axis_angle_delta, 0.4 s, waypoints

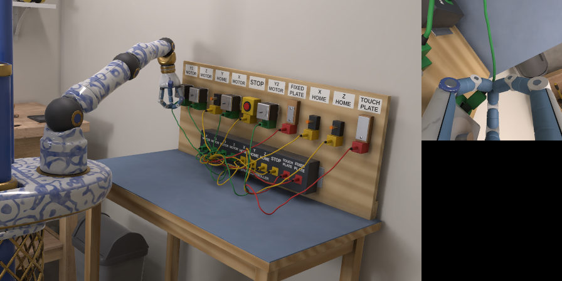R 668 249 201, 15 -8 -99, -42 90 -14, 1, tips 0 -6 134, 8 5 130, -6 6 134. Base. Camera -685 -1463 582, 66 72 -23, 74 -66 7

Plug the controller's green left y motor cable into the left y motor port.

position: 0.2 0.1 1.2; rotation: 0.25 -0.92 -0.29 6.9; gripper: 0.0; thumb: 0.0 0.8 -0.6; index: -0.5 -0.3 -0.4; middle: 1.1 -0.9 -0.9
base: 0.0 0.0 0.0
